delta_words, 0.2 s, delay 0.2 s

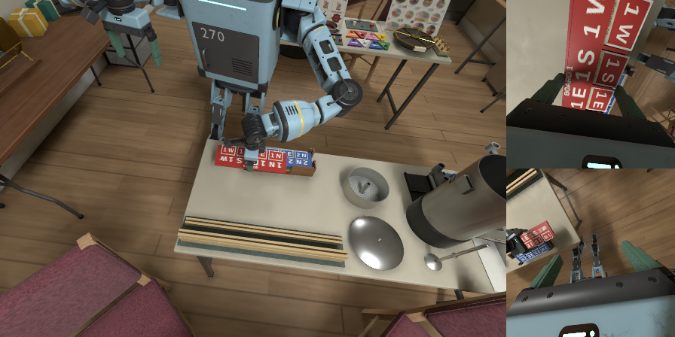R -304 384 637, 0 100 0, -95 0 30, 110. L 41 720 541, 3 98 21, 10 -21 97, 93. Base. Camera 833, 5 83 56, 100 -6 0

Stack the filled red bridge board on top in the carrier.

R right 0 L right 73 down 3 away 38 tipnear 1 ccw 1 close 3 B500500500
